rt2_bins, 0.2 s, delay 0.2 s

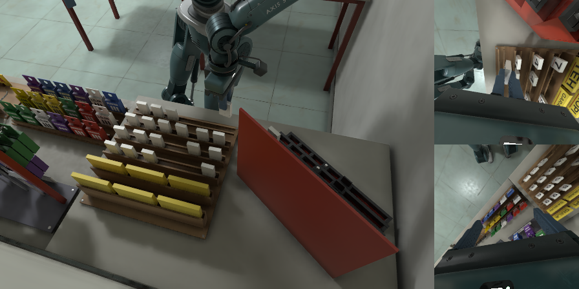R 416 26 374, 0 0 -100, 0 100 0, 110. L 234 406 155, -1 -1 -100, 93 38 -1, 10. Base. Camera 548 776 695, -33 -44 -84, -76 65 -4

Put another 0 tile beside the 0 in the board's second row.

0 128 128 128 128 128 128 0 120 159 146 128 127 103 255 128 128 128
